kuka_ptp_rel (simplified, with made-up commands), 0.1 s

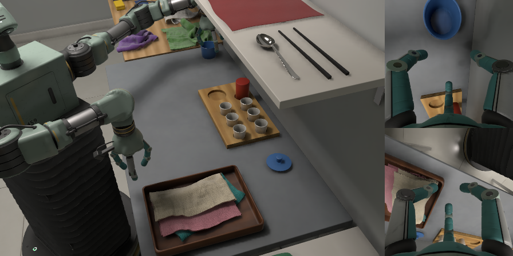R joints 104 5 -94 89 -109 106 90, 460 60 114, 0 0 -100, -76 64 0, 50, tips 0 -33 147, 29 16 146, -29 17 146. L joints 90 104 -73 65 -145 121 -1, 175 815 111, 3 16 -99, 15 98 16, 93, tips 0 54 147, 47 -27 147, -47 -27 146. Torso joints 244. Base. Camera 1114 -369 899, -52 55 -65, 76 64 -6

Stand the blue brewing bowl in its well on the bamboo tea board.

R: PTP_REL {A1 -0.17, A2 0.01, A3 -0.05, A4 0.08, A5 -0.11, A6 -0.13, A7 0.12}
R: GRIP(50.7)
L: PTP_REL {A1 -0.86, A2 0.08, A3 -0.39, A4 -2.72, A5 1.33, A6 -1.75, A7 -0.11}
L: GRIP(93.2)
SET_torso({t1 1.6})
